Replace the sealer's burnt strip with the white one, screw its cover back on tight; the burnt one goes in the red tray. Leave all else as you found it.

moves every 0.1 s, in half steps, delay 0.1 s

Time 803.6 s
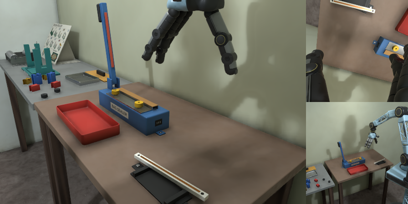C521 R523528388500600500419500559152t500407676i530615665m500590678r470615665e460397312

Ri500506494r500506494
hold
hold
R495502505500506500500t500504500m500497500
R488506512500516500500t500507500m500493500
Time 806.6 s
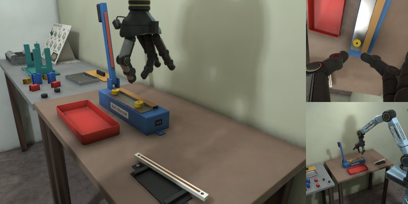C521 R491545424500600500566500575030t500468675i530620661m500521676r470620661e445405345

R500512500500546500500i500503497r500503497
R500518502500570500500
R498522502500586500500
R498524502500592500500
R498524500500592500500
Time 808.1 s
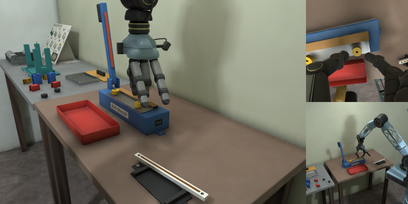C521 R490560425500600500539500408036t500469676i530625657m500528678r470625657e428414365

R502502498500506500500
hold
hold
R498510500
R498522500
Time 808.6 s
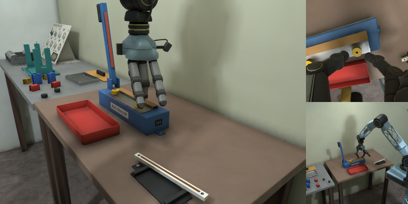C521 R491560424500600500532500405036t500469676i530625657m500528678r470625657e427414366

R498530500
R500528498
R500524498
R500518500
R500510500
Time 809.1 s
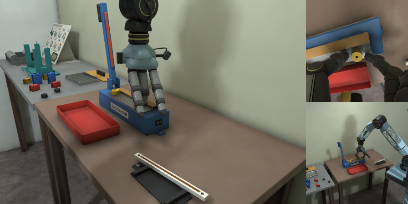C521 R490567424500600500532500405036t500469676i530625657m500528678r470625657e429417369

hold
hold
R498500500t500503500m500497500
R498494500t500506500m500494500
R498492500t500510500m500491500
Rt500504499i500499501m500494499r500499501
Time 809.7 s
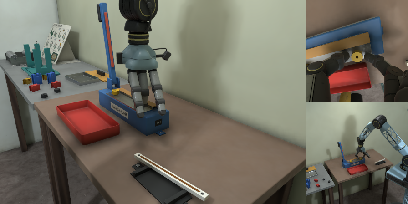C521 R490567424500600500532500405034t500470676i530625657m500527678r470625657e429417368

Rt500513495i500494505m500480492r500494505
R500500500500496500500t500521491i500493506m500467484r500493506
R500498500500476500500t500524490i500493506m500464482r500493506
R500496500500452500500t500524490i500492506m500464482r500492506
R500496500500440500500i500492506m500464482r500492506
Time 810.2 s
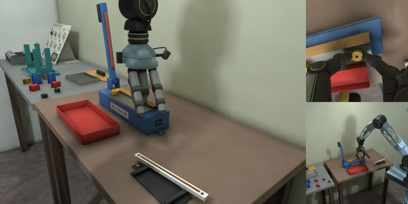C521 R490566424500600500538500407021t500477675i530619662m500521677r470619662e429417368

R500496500502438500500i500492506r500492506
R500496500502438500500i500492505r500492505
R500496500502442500500t500518493i500495503m500472488r500495503
R500496500500462500500t500506498i500501499m500490497r500501499
R500494500t500499500i500506496m500499500r500506496
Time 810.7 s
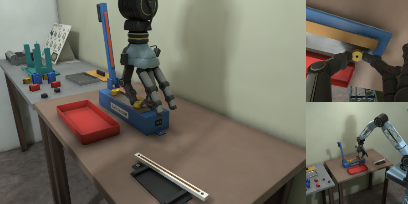C521 R490566424500600500580500439021t500477675i530607670m500521677r470607670e435415364

Rm500500499
R500494500t500499499i500503498m500500499r500503498
R500492500t500499500m500500499
R500490500t500498500m500501500
R500492500m500501500
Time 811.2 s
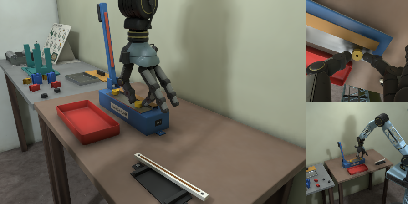C521 R490565424500600500583500445025t500475675i530612667m500524677r470612667e435414363

Ri500501499r500501499
Rt500498500i500507495m500502500r500507495
Rt500497501i500509493m500502501r500509493
Ri500509493m500502501r500509493
Rt500502501i500507494m500498501r500507494
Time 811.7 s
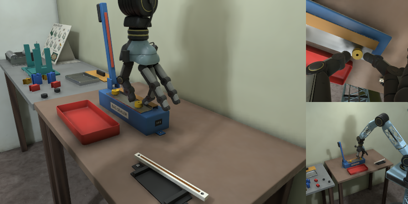C521 R490564424500600500583500445029t500473675i530618663m500525677r470618663e435414363

R500502498t500504500m500495500
hold
R500504498t500505500m500495500
R500502500t500502499i500500501m500495498r500500501
Rt500503499i500496504m500493498r500496504
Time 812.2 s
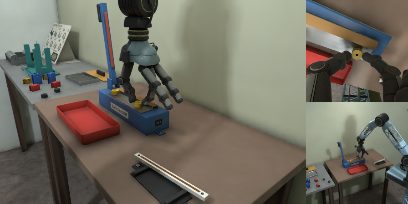C521 R490565424500600500583500445023t500476676i530624657m500522678r470624657e435414363

R500500500500478500500t500504499i500494505m500492498r500494505
R500500500500438500500i500495504r500495504
R500500500500408500500m500493498
R500500500502398500500i500496503r500496503
R500500502502396500500t500504499i500495504m500493498r500495504
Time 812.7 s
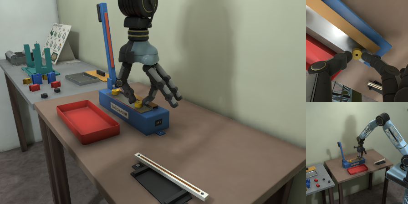C521 R490565424500600500597500478020t500477675i530619662m500520678r470619662e439413360

R500500500500396502500
R500500500500396500500
R500500500500398500500
R498500500500398500500
R500502500500398502500
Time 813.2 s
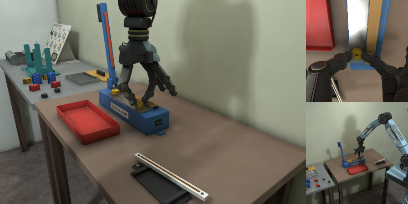C521 R490565424500600500577500564019t500478675i530614666m500520678r470614666e449412354

R500502500500396502500t500504499m500493498
R500502498500396500500
R500502498500398500500
R500502500500398500500t500503499e549510471
R500502498500398502500
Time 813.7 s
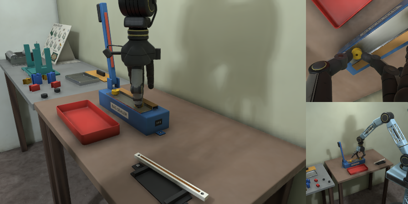C521 R490565424500600500497500600018t500479675i530614666m500520678r470614666e459413348

R500500498500398502500i500499500r500499500
R500502498500396500500
R500502498500396500500i500498501r500498501
R502502498500398500500t500503499m500493497
R502502498500398500500i500498501r500498501
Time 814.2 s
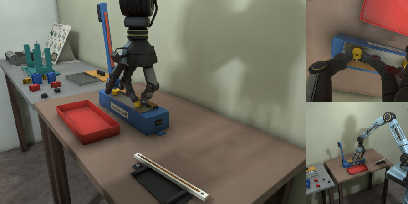C521 R490565424500600500419500558017t500479675i530612666m500519678r470612666e471417341

R502502498500398500500i500498501m500493498r500498501
R502502498500398500500
R502502498500398500500
R504504499500396500500i500501500r500501500
R504502499500418500500t500501500i500502499m500495499r500502499
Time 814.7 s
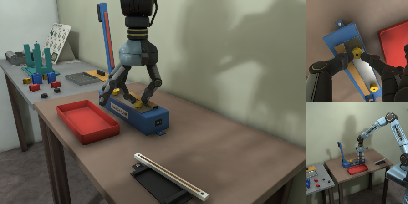C521 R490564424500600500404500472015t500480675i530610668m500518677r470610668e482421335

R504500499500458500500t500496501i500507495m500501500r500507495
Rt500491501i500512491m500507500r500512491
Rt500490502i500512491m500509501r500512491
Rt500492501m500510501
Ri500503497m500506501r500503497
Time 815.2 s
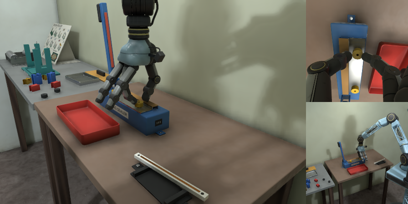C521 R490564424500600500421500439025t500475675i530622660m500523677r470622660e486424332

R498498500500500500500t500498500m500502500
R500498500500506500500
R500500500500540500500i500504496m500499500
R500500500500576500500i500505496r500503497
R498500500500598500500r500503497
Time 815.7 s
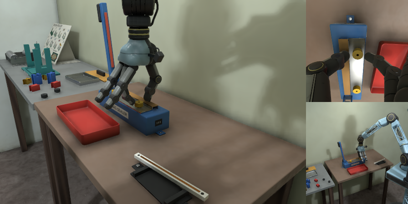C521 R490564424500600500415500447034t500471676i530621661m500528678r470620661e485423333

R498500500500604500500
R500500500500604500500i500501499r500503497
R498500500500604502500r500503497
R498500500500604502500r500503497e464486523
R500500500500604500500r500506494
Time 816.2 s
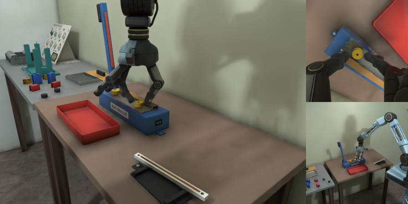C521 R490564424500600500403500524033t500471676i530625657m500527678r470619662e474417339

R500500500498604500500
R498498500500604500500
R498500500500604500500
R500500500500604500500
R500500502498604500500
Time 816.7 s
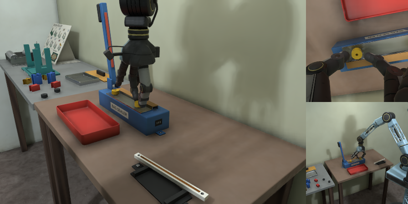C521 R490564424500600500470500595033t500471676i530625657m500527678r470619662e463414345

R500500500500604500500
R498500500500604500500
R498500498500606500500
R498500500498604500500
R500500500498604500500
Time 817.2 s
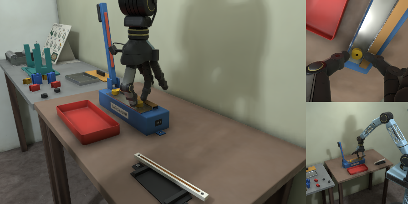C521 R490564424500600500558500581033t500471676i530625657m500527678r470619662e453412352

R500500500500604500500
R500500500500604500500
R498500500500604500500
R498502500498604500500
R498502500498604500500
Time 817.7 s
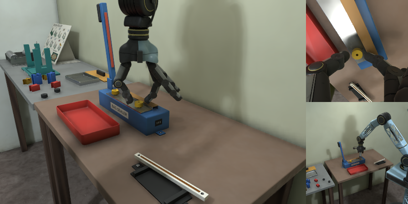C521 R490564424500600500600500502033t500471676i530625657m500527678r470619662e442413358

R500500500500604500500
R500500500500604500500
R500500500498604500500
R500502500498604500500e461512526
R500500500498604500500t500502500m500499500
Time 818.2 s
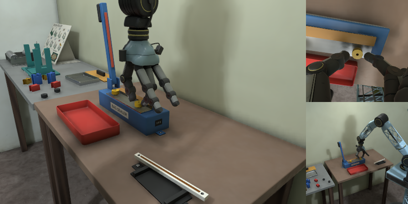C521 R490564424499600500562500421033t500471676i530625657m500527678r470619662e432415365

R500502498498604500500t500505500m500495500
R500502500498600500500
R498504502500568498500t500505500m500495500
R500504500500528498500t500502500m500498500
R500502498500504500500t500505498i500497502m500492497r500504496
